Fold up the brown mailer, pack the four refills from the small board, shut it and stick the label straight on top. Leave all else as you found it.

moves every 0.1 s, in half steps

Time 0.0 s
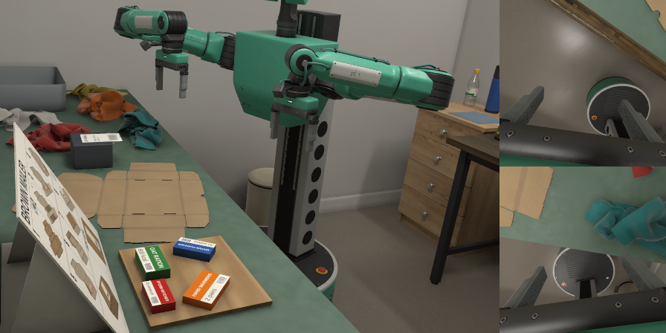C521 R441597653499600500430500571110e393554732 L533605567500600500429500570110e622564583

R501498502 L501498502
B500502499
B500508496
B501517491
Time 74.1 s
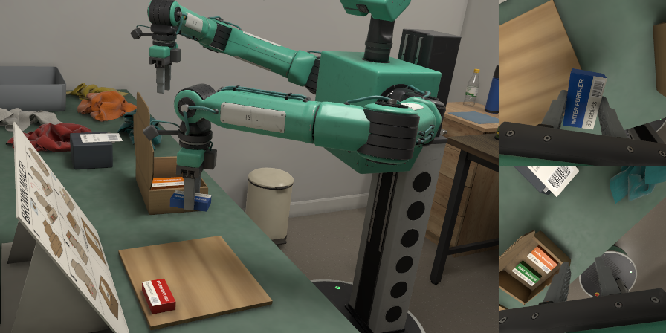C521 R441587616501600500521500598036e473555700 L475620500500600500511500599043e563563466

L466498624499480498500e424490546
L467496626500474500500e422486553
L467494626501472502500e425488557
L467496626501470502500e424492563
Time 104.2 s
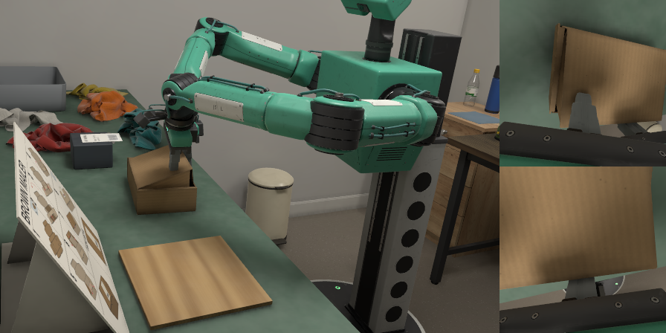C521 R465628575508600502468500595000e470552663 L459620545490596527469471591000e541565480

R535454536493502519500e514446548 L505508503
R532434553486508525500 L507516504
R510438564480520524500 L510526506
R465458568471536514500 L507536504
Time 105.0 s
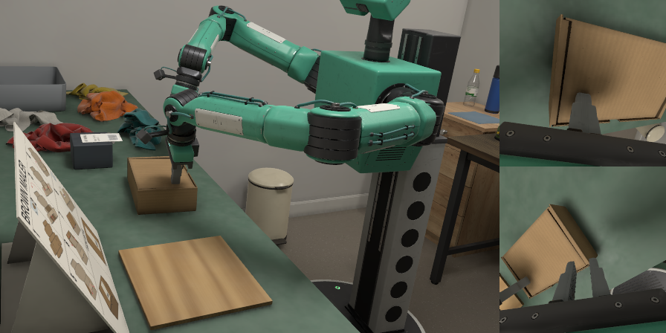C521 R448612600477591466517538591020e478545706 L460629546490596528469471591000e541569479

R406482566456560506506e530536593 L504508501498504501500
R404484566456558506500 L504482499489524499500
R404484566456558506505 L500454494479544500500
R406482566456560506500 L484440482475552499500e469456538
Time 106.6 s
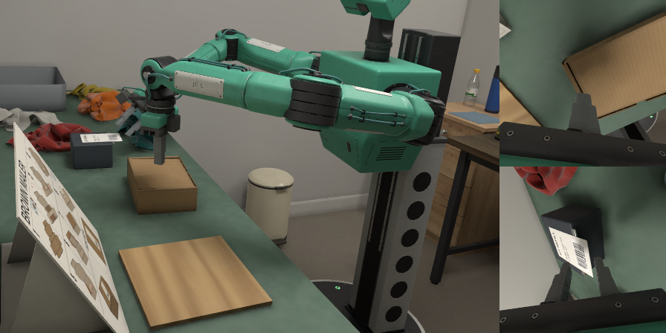C521 R408622621438563453560576524034e485566729 L451614537500600500528500596000e532558491

R470534475500502500490
R483496484
R494470493
R499470498
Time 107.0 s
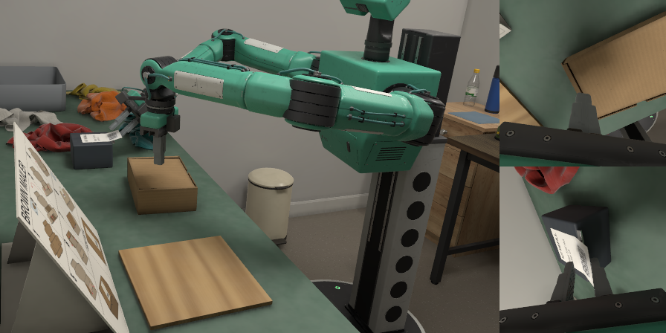C521 R404621619438563454560576523024e482565724 L451614537500600500528500596000e532558491

hold
hold
R504498499501500502476
R504496499
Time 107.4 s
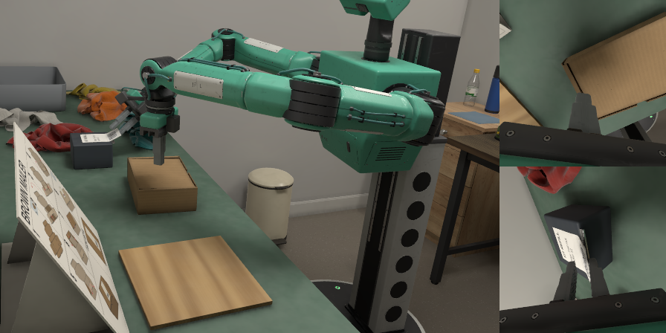C521 R405621619438563454560577523007e482565724 L451614537500600500528500596000e532558491

hold
hold
hold
hold
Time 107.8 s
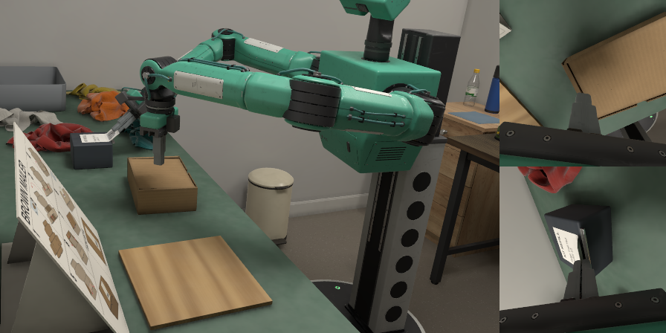C521 R404621618437563454560577523000e482565724 L451614537500600500528500596000e532558491

hold
hold
hold
R504496501
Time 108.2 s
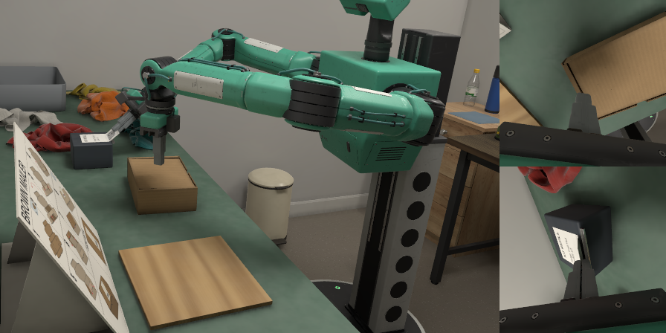C521 R404621618437563454560577523000e482565724 L451614537500600500528500596000e532558491

hold
hold
hold
hold
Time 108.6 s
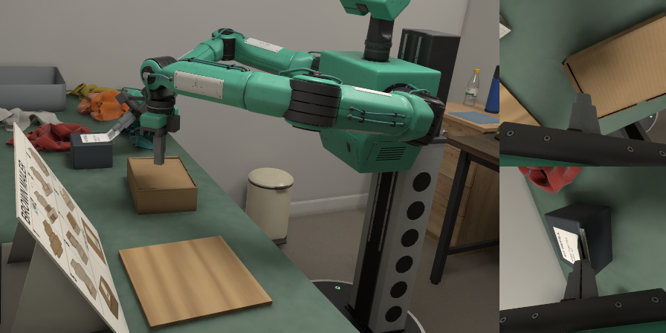C521 R405621619437563454560577523000e482565724 L451614537500600500528500596000e532558491

R518476503
R532450510
R541422511e521466523
R542408501e519456515 L504496501
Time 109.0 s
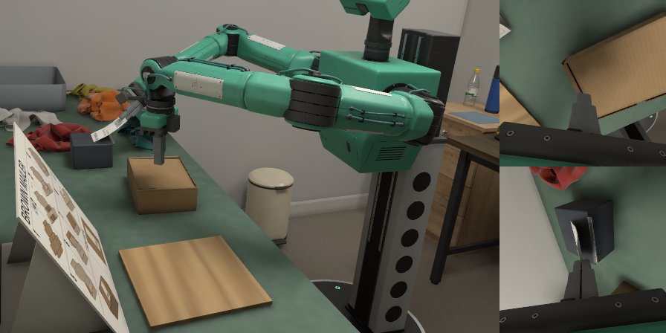C521 R411609621437563454560577523000e485561728 L451614537500600500528500596000e532558491

R554424464500502500500
R570452424
R578478399499502498500e464476431
R582490392500502500500e458478418
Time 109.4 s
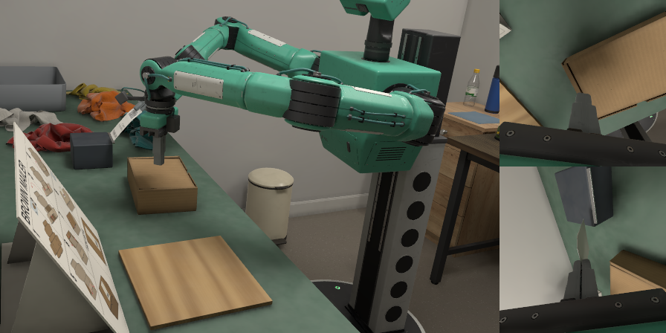C521 R425600605437563454561576522000e482554722 L451615537500600500528500596000e532558491

R584494391500502500500e458478402
R582494392500502500500e460480395
R579496390500502500500e464480388
R579500390500502500500e469484382
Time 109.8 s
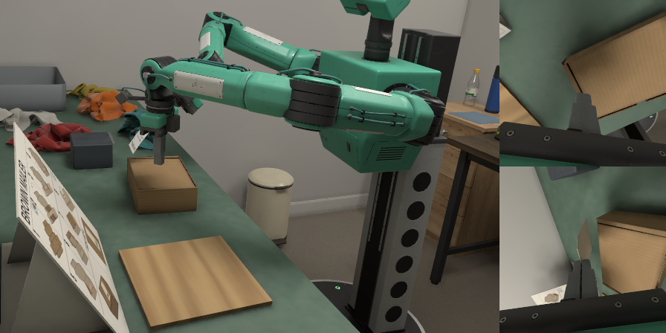C521 R442600581436563456561576521000e475549700 L451614537500600500528500596000e532558491

R564516401e474500387
R544534419500502500500e479514404
R520528455
R506508486
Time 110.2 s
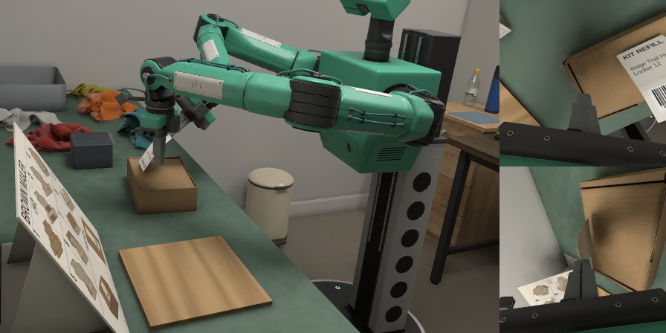C521 R450605567436563457561576520000e471550681 L451615537500600501528499596000e532558491

R502498501
hold
hold
hold
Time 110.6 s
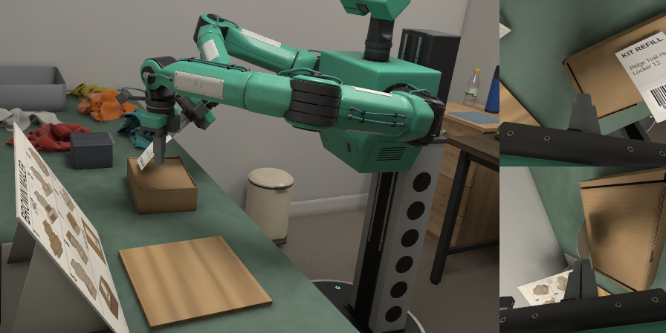C521 R450605567436563456561576520000e471550681 L451614537500600500528500596000e532558491

hold
R501498502
hold
hold
hold
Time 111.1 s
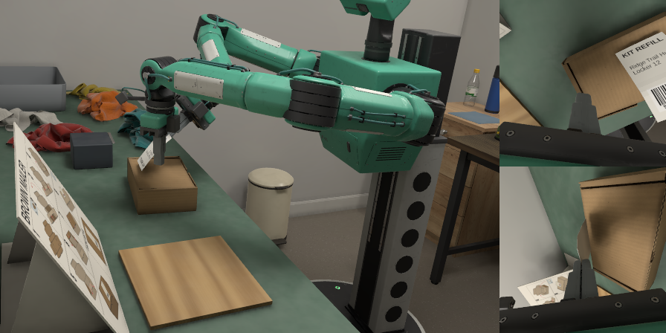C521 R450605567436563456561576520000e471550681 L451614537500600500528500596000e532558491

R501516504
R502532506501502502500 L500500506
R513538509 L484510538
R526536509 L466520572498502501500
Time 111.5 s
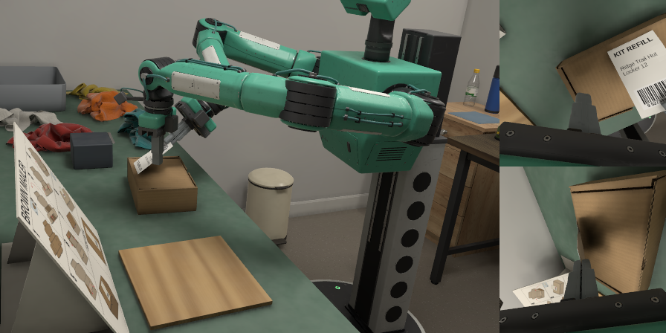C521 R451612568435563457561577520000e470554681 L449616542500600500528499596000e530558493

R526538511 L457524591e442514581
R524542510 L457526591e448518581
R518546505 L466540578e454528573
R513542503 L474552563e467532559
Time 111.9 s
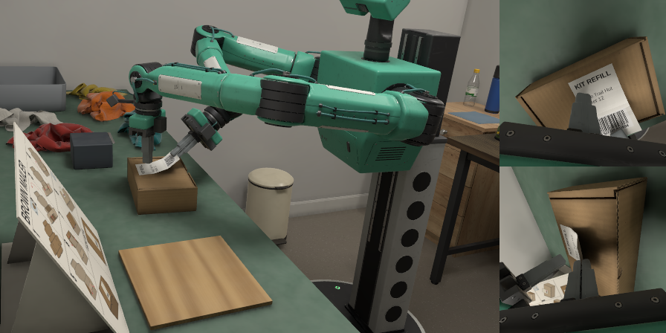C521 R455621570435563457561577520000e468559680 L440624559500600499529500596000e519562509

R508528500 L488550537e477530538
L497538513e490522515
L502520499e497518503
R504496499500500500514 Le499512502
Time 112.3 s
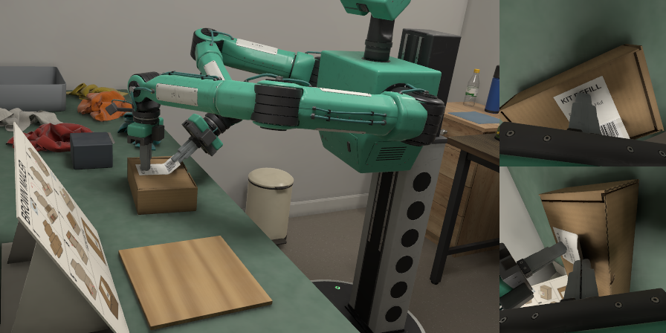C521 R455624570435563457561577520000e468561679 L438629563500600499529501596000e516566514

hold
hold
hold
R507494502
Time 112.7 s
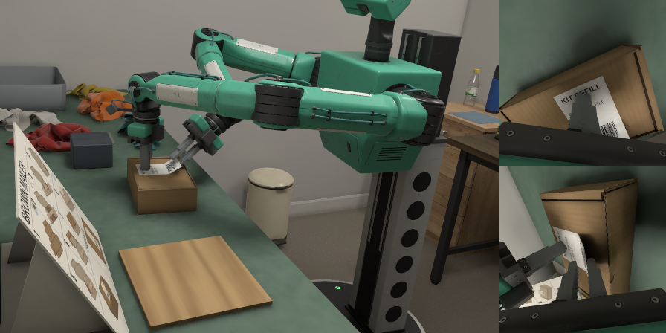C521 R456623570435563457561577520014e468561679 L438629563500600499529501596000e516566514

R519478517
R535460536502498499517e509470531
R532454564513496494500e517448553
R518458586524494489530e526440576 L504510501
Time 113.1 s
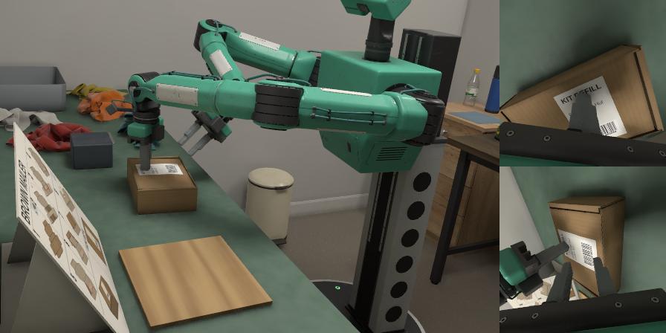C521 R462616580437567460562574526041e470555685 L438629563500600500529501596000e516566514

R509458599530494487500e532444584 L513494503
R508458604530494487516e537450587 L527478507
R510458603530494487500e541456586 L543478511
R510458603532494487516e542464584 L552496514
